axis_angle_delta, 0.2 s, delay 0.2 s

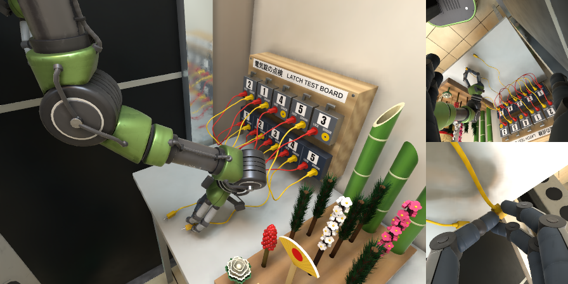R 139 -372 826, -23 61 -76, -95 1 30, 0, tips 0 -6 143, 12 13 148, -12 -2 142. L 309 -93 1223, 8 -21 -97, 96 -26 14, 126, tips 0 75 145, 12 -74 147, -12 -74 147. Base. Camera -282 -404 1370, 83 -4 -56, -5 -100 0

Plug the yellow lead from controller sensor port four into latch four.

right position: -1.2 -9.9 7.6; rotation: -0.64 0.00 0.77 47.8; thumb: 0.0 2.5 -1.6; index: 0.0 -3.3 -1.9; middle: 0.0 -1.4 -0.9
left position: 0.0 0.1 0.0
base: 0.0 0.0 0.0
